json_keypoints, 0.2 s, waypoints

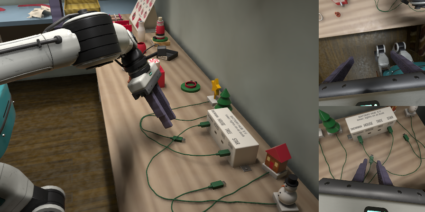R 556 13 73, 43 -25 -87, -51 -86 0, 32. L 282 230 299, 0 0 -100, 0 -100 0, 128. Base. Camera 338 -700 568, 22 83 -51, 97 -26 0
{"right": {"points": [504.5, 42.7, 176.7, 569.6, 35.2, 72.8, 542.9, -9.9, 72.6]}, "left": {"points": [281.9, 230.6, 418.8, 282.1, 156.4, 298.9, 281.8, 304.4, 298.7]}, "base": [0.0, 0.0, 0.000]}

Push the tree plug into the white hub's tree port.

{"right": {"points": [507.3, 41.5, 175.2, 567.7, 32.2, 69.4, 544.6, -6.9, 69.4]}, "left": {"points": [281.9, 230.7, 418.8, 282.1, 156.5, 298.9, 281.8, 304.5, 298.7]}, "base": [-0.1, 0.0, 0.000]}
